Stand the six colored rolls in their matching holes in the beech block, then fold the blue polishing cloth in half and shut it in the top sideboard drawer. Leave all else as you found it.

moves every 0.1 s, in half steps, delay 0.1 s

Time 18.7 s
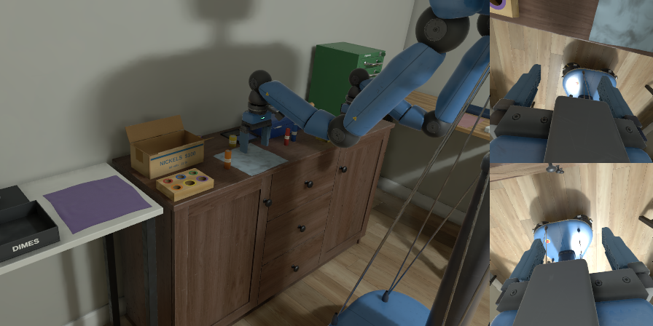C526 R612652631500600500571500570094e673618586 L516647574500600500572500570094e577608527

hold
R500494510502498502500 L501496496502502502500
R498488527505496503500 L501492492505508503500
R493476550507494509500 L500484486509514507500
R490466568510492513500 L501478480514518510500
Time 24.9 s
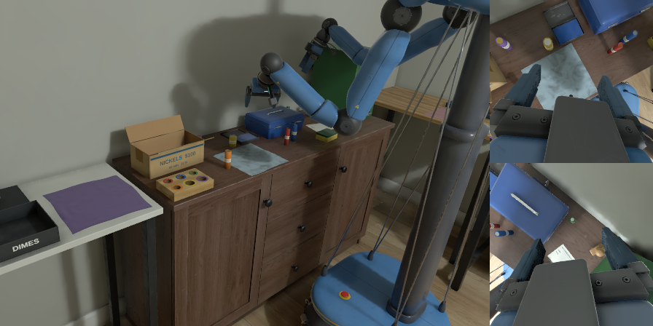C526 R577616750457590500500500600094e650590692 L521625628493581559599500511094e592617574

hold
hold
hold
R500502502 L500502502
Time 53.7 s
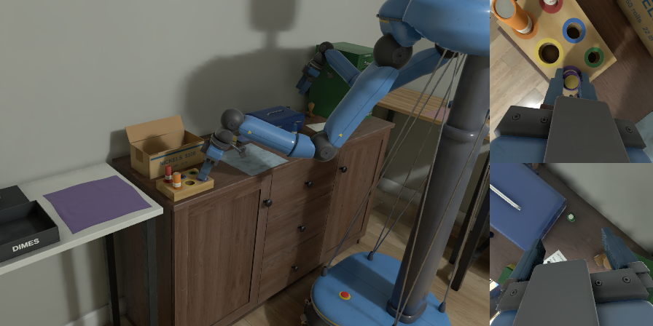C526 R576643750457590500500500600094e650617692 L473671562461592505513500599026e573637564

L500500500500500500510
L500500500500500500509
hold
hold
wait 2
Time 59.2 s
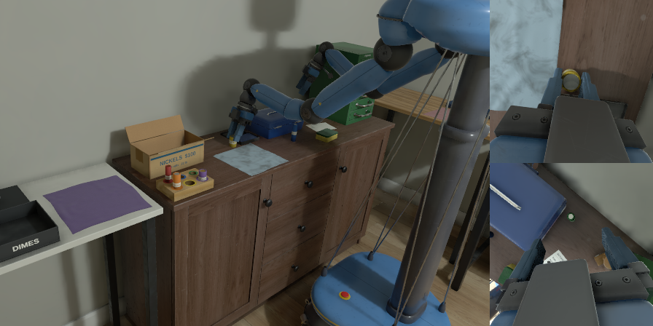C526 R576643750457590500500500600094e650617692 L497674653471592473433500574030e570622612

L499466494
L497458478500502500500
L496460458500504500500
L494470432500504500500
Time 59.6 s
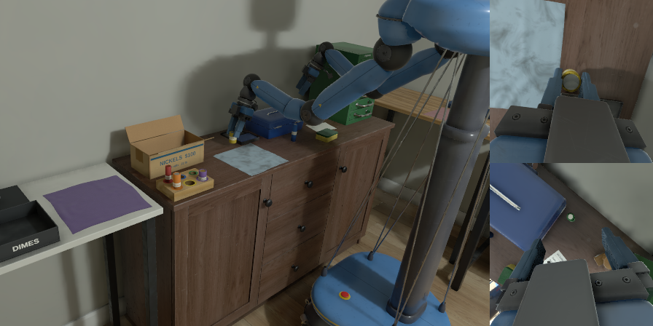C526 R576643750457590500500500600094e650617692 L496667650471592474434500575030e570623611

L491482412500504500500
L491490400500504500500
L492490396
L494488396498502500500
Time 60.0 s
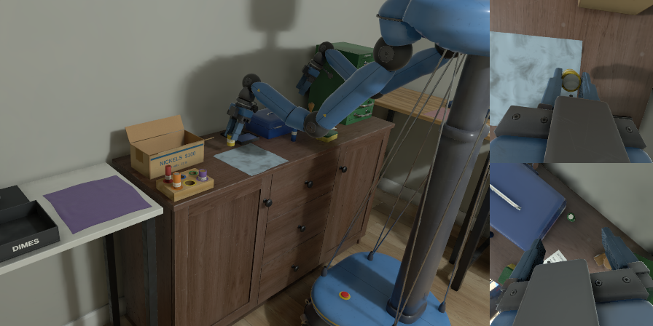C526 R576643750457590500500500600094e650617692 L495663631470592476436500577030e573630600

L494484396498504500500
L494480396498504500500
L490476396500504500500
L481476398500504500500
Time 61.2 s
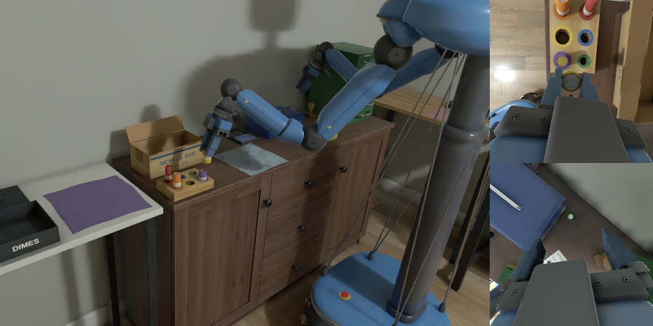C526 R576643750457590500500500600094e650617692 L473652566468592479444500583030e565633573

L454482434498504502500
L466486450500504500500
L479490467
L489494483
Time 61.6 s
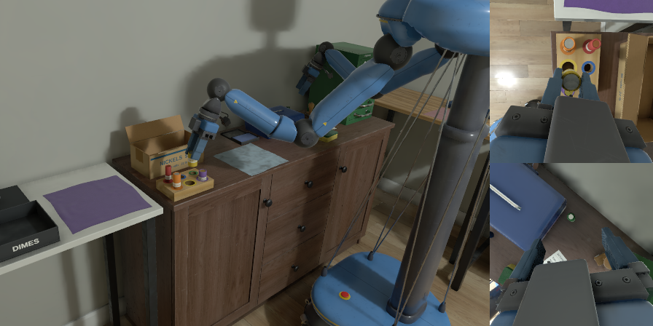C526 R576643749457590500500500600094e650617692 L464649553468592480447500585030e557627567

hold
hold
hold
hold
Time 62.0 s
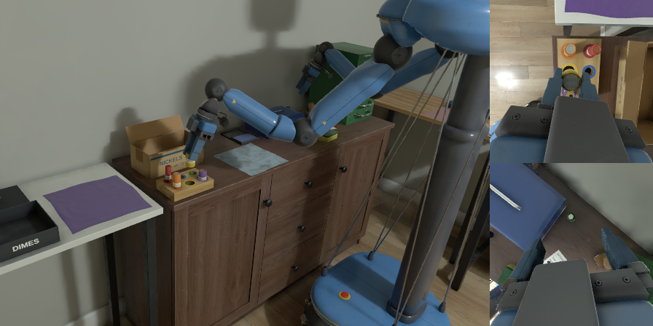C526 R576643750457590500500500600094e650617692 L463648552467592479447500585030e555626566

hold
L502496502
hold
L502498500
hold
L502498500
L502506500
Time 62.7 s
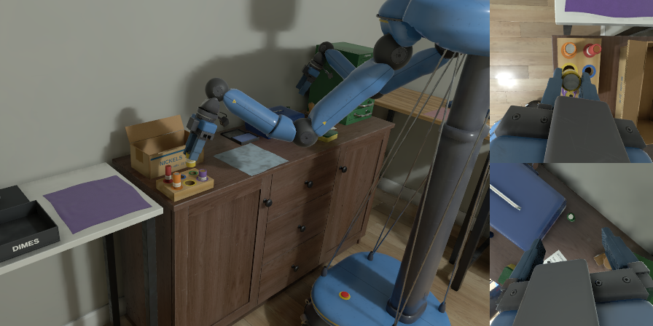C526 R576643750457590500500500600094e650617692 L463648552467592479447500585030e556626566

L500520500
L500536500
L500548502
L500552502
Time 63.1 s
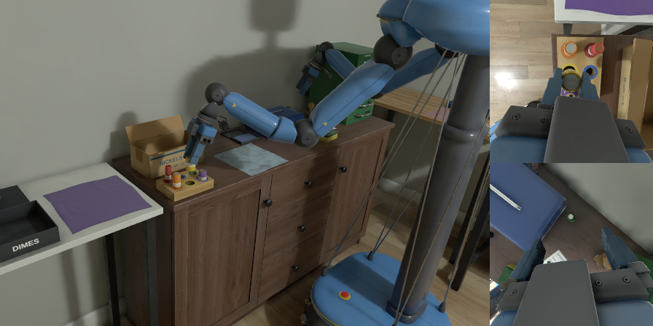C526 R576643750457590500500500600094e650617692 L463653552468592479446500584030e557627566

L500546502
L500538500
L502532500
L502530500
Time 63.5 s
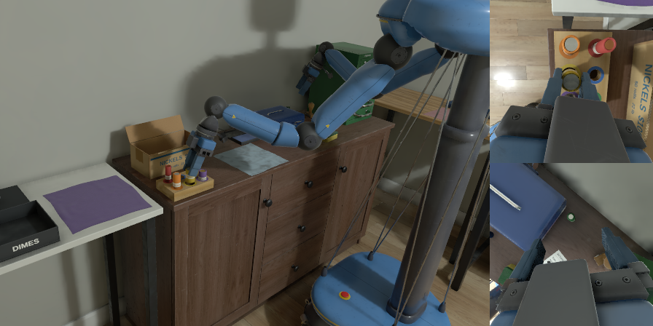C526 R576643750457590500500500600094e650617692 L463664552468592479447500585030e560629566

L502528500
L502518500
L502506500
hold
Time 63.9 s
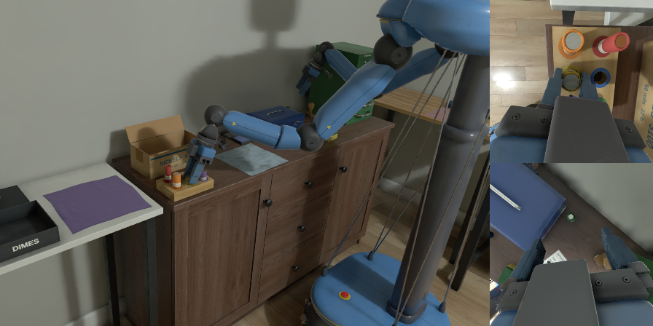C526 R576643750457590500500500600094e650617692 L463670552467592479446500584030e561630566

hold
L500500502500500500510
L500500502500500500509
hold
hold
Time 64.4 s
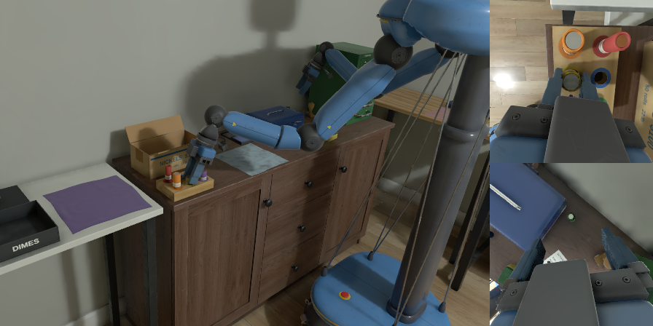C526 R576643749457590500500500600094e650617692 L463671552467592479446500584037e561630566

hold
hold
L502488498
L502472498
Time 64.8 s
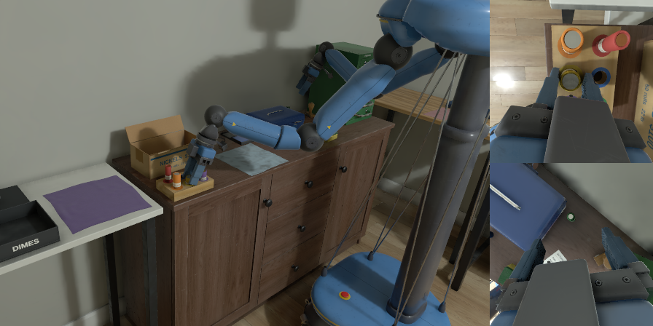C526 R576643750457590500500500600094e650617692 L463670552467592479447500585039e561630566

L503460504500504500500
L508454511500508500500
L522460527500514500500
L539472547500522500500
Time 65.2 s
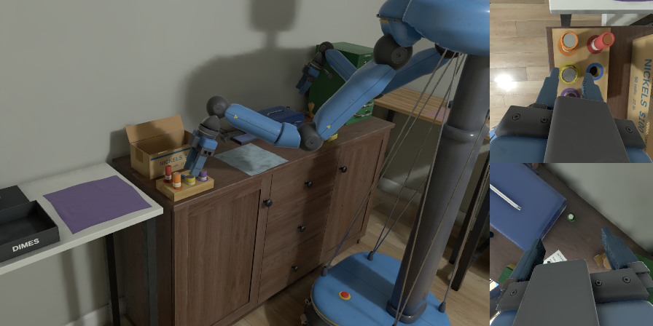C526 R576643750457590500500500600094e650617692 L464662554466592481450500587039e561630566

L552486563500528500500
L562494576500532500500
L569500585500534500500
L572502586500534500500
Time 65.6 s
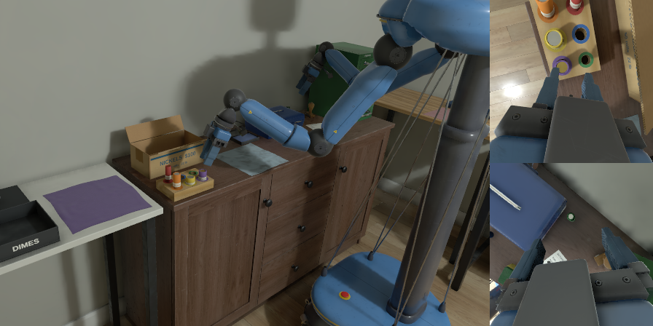C526 R576643750457590500500500600094e650617692 L476659569462592489471500596039e570636570

L572502586500532498503
L572502586500532498500
L572502586502534500500
L572500586502536500500
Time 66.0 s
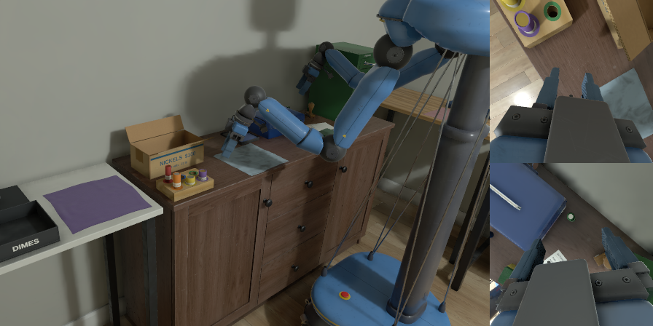C526 R576643750457590500500500600094e650617692 L492659588461592498496500600040e583641574

L572498586500536500500
L572496586500534500500
L572496586502534498500
L572496586502534498500
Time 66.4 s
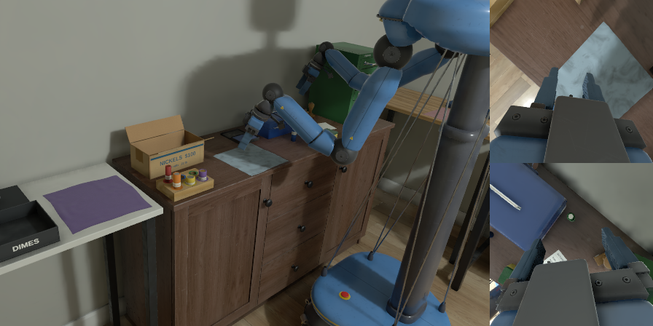C526 R576643750457590500500500600094e650617692 L508658607461592509523500597042e594645575

L572496586500534500503
L572496588500534500500
L574496586502534498500
L574496586502534498500
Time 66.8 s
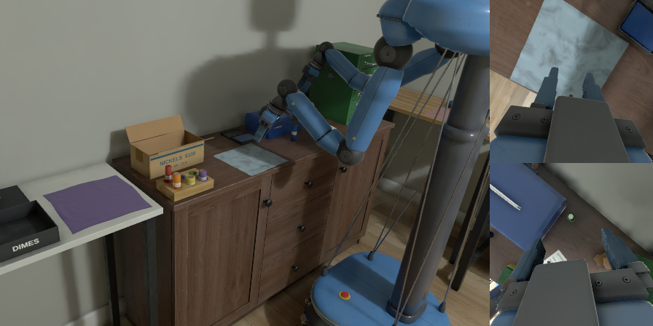C526 R576643750457590500500500600094e650617692 L525657626465592518547501588042e600646577

L574496586500534500500
L574496586500534500500
L572494586502534500500
L572494586502534500500
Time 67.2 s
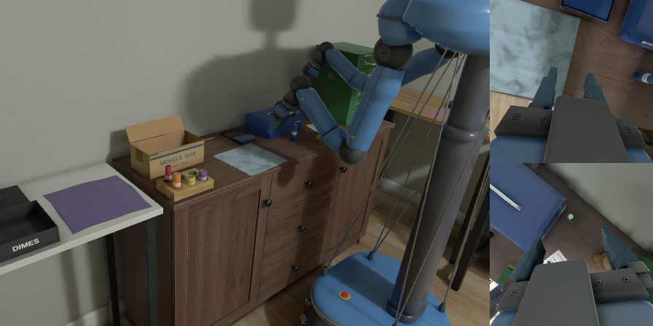C526 R576643750457590500500500600094e650617692 L541657645471592526568501573045e603646579

L574494586502536498500
L574494586500536498500
L571494582500532500500
L564496575502528500500
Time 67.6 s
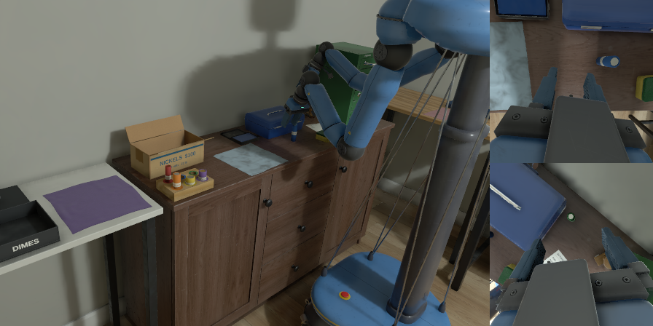C526 R576643750457590500500500600094e650617692 L557655664479592533585501552045e603645586

L551496559502524500500
L537496541500516500500
L522496525500510498500
hold
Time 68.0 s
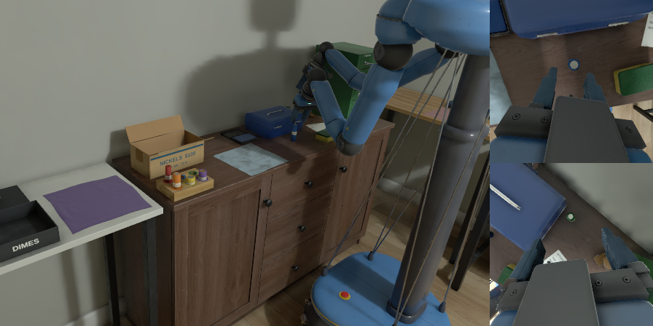C526 R577643750457590500500500600094e650617692 L568655676484592536592501539045e603643592

hold
L500500500
hold
L498506502502500500497
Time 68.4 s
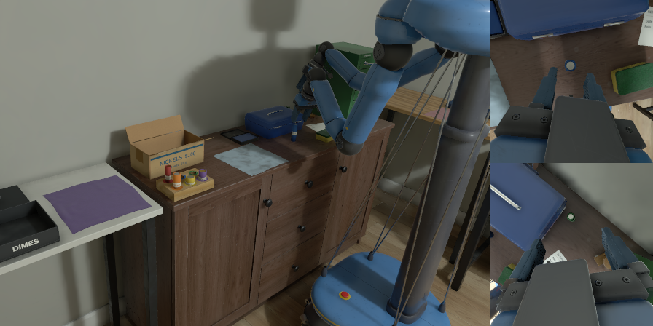C526 R576643750457590500500500600094e650617692 L568655677485592536593500538045e603643593

L497518507
L494532511
L492544515500500500491
L492544515500500500490
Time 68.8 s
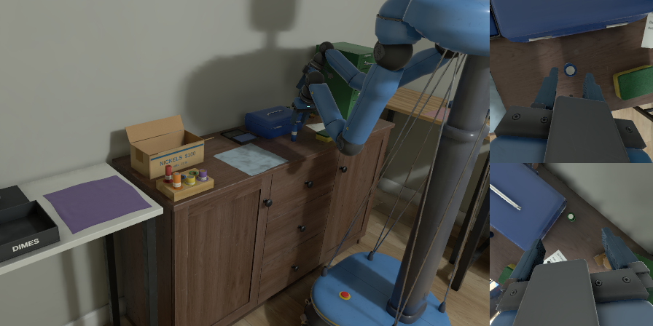C526 R577643750457590500500500600094e650617692 L567660679486592537593499538037e603643592

L494534513
L495522509
hold
hold
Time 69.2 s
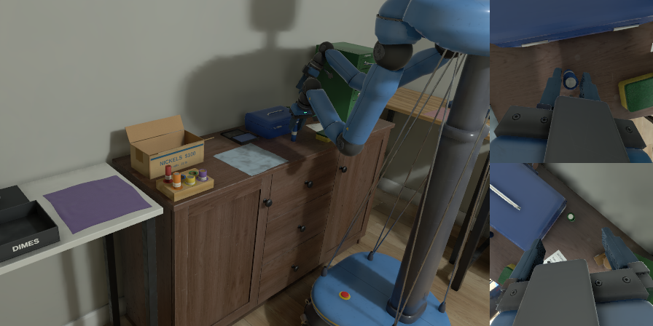C526 R576643750457590500500500600094e650617692 L566667681486592536593499538032e604643592

L502498498500500502468
hold
L500500500
hold
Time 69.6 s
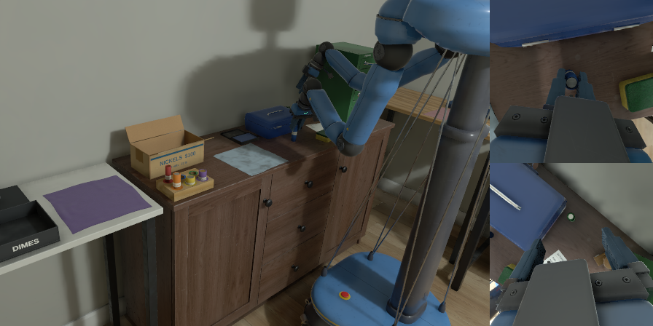C526 R577643750457590500500500600094e650617692 L566667681485592537593500538021e604643592

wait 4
L498500500
hold
hold
L498482498
L495466497500498500500
L486462486500496500500
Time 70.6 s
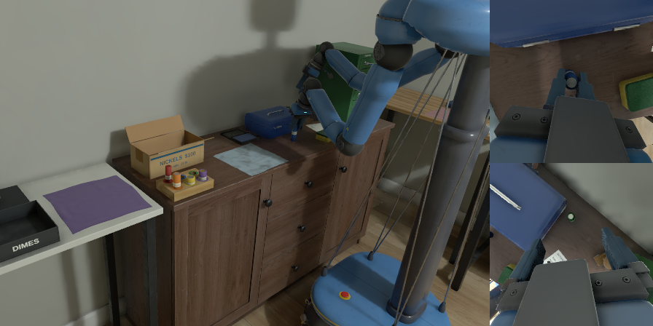C526 R576643750457590500500500600094e650617692 L565665681485592536593500538021e603643592

L475468471500494500500
L458474452500492500500
L442480438500490500500
L432488427500488500500
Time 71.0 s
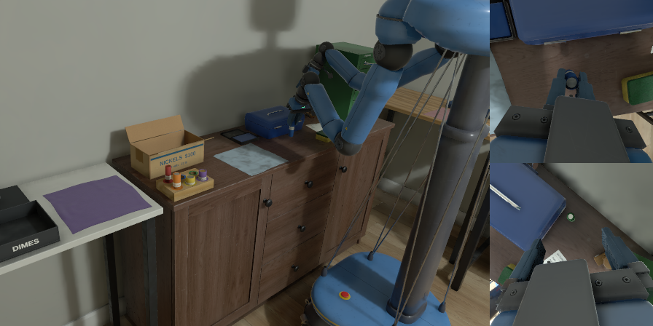C526 R577643750457590500500500600094e650617692 L560658675484592536591500542021e602643592

L427492420500486500500
L425494418500486500500
L425494420500486500500
L427492420498486502500
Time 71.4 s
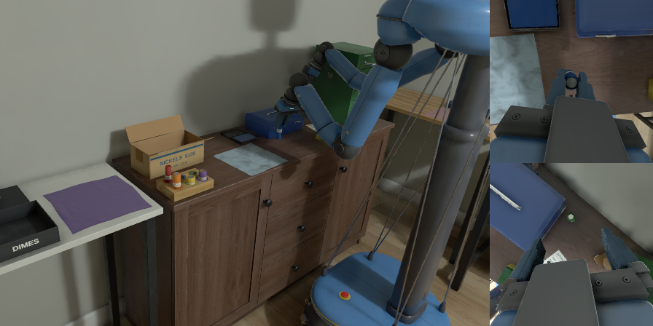C526 R576643750457590500500500600094e650617692 L544657658481592534586499550021e599644585

L427490420498488502500
L425486420500488500500
L425484420500486500500
L427484420498484500500
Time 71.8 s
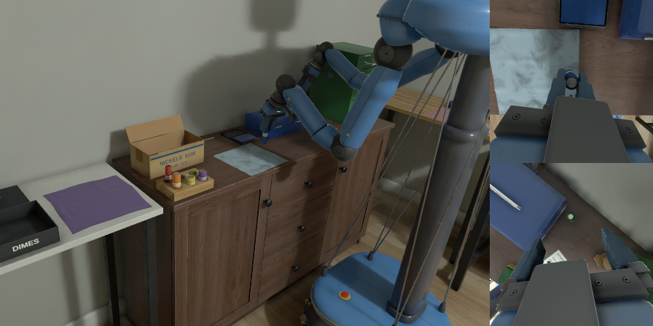C526 R576643750457590500500500600094e650617692 L527655640478592532581499558021e595644582

L427482420498484500500
L427482420500486500500
L425482420500486502500
L425484420500486502500
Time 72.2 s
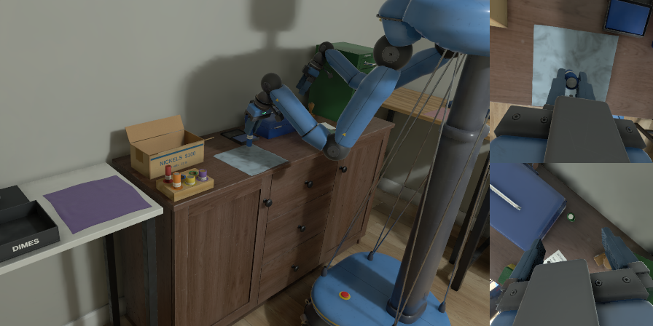C526 R576643750457590500500500600094e650617692 L511651622475592529574499567021e587642579

L427484420500486500500
L427486420498486500500
L427486420498488502500
L427486420500488502500
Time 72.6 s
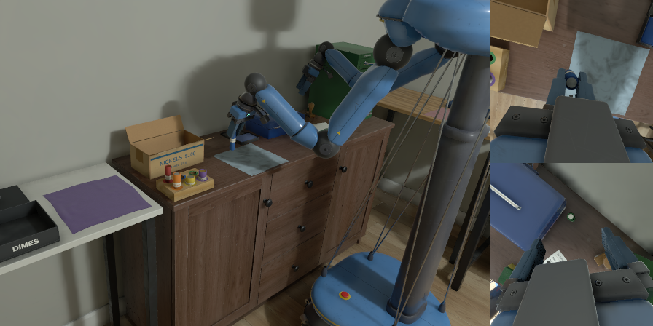C526 R576643750457590500500500600094e650617692 L494648604472592526567499575021e576639575

L427486420500486500500
L427486420500486500500
L427486420498486500500
L427484420498486502500
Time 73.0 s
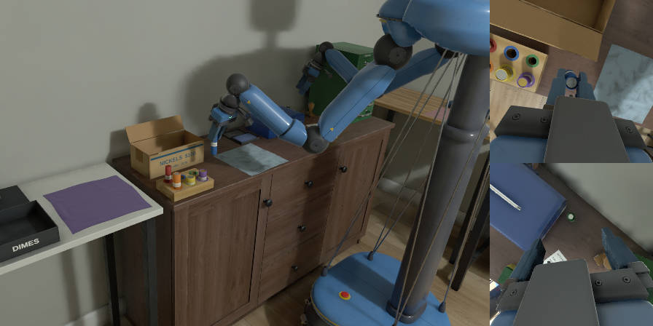C526 R576643750457590500500500600094e650617692 L478646586469592524559499581021e565633570

L428484422500486502500
L435484429500488500500
L444486438498488500500
L456490452498492502500
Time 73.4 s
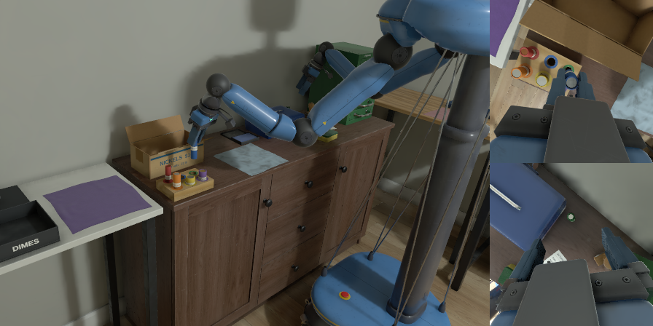C526 R576643750457590500500500600094e650617692 L462643569467592521551499586021e553624563

L471492470500494502500
L488494486
L497496496
hold
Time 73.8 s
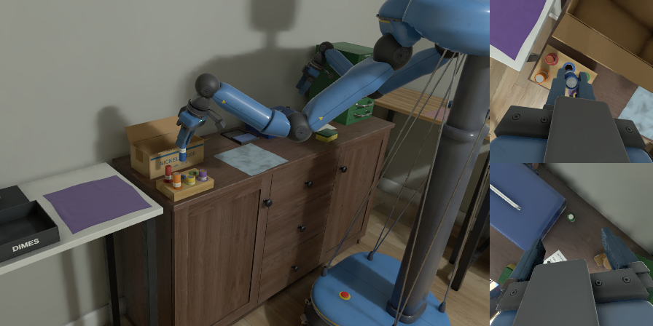C526 R576643750457590500500500600094e650617692 L455642561466592519546499589021e549619559

hold
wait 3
L502496502
hold
L502498500
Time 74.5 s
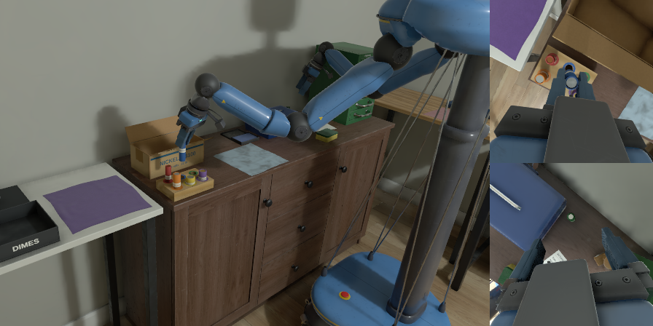C526 R576643750457590500500500600094e650617692 L455642561465592519546500589021e549619560

hold
hold
L498512502
L495528505
L495544505
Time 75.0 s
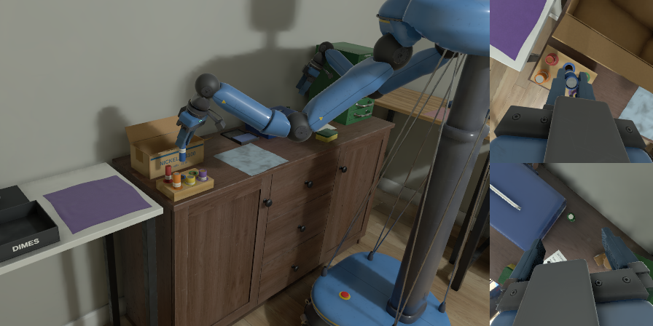C526 R576643750457590500500500600094e650617692 L455643562465592519546500589021e549619560

L496554503
L498552502
L500542500
L502534500
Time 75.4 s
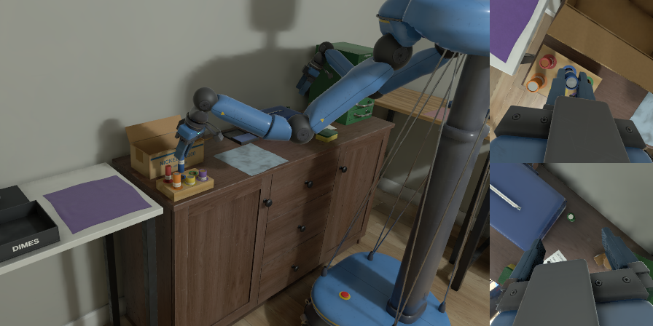C526 R576643750457590500500500600094e650617692 L454654562466592519546500589021e551621560

L502532500
L502530500
L502524500
L500512500
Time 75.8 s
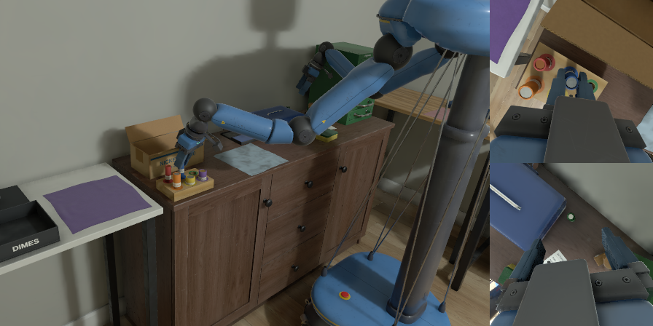C526 R576643750457590500500500600094e650617692 L454662562466592519547500589021e552623560

hold
hold
hold
L502502500500500500510
L502502500500500500509
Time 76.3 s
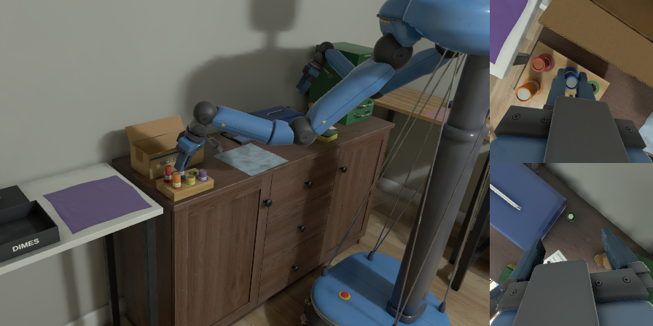C526 R576643750457590500500500600094e650617692 L454664562465592519546500589021e553623561

hold
hold
hold
hold
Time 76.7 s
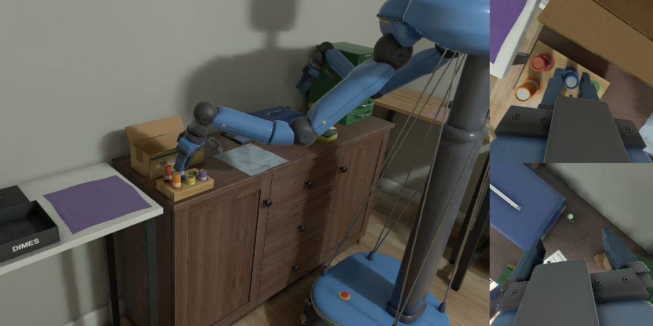C526 R576643750457590500500500600094e650617692 L454664562465592519546500589030e553623561

R498504500500498500492 L500488500
R494514501500494498500 L500472500
R490526501500488498460 L500456500
R484538502500484498460 L502448502500502500500
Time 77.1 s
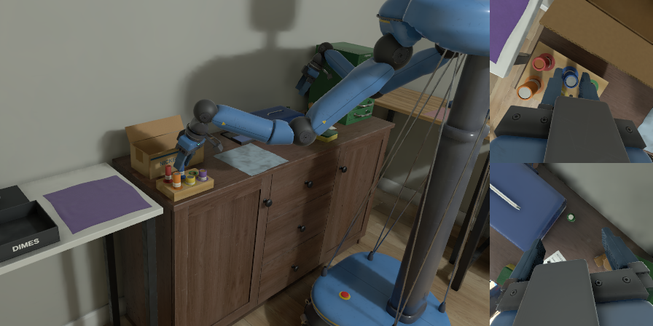C526 R576644750458591499497500600094e650616692 L454661562465592519546500589030e552623560

R480546503501484496460 L513456508500504498500
R480544503501482496468 L527478516500506498500
R486538502502484498500 L547496529498510498500
R490528501500490498500 L567506542497514496500
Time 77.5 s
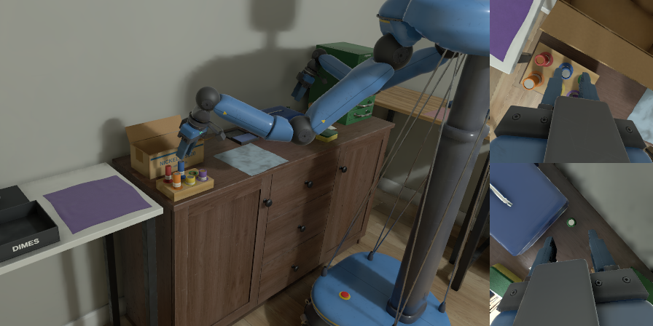C526 R572654750461592494484500599054e647612694 L457653564466592519549500587030e553623561

R494516501500494498500 L576512547499516496500
R498504500 L578512549499518496500
L567510541498516498500
L547508529498512498500
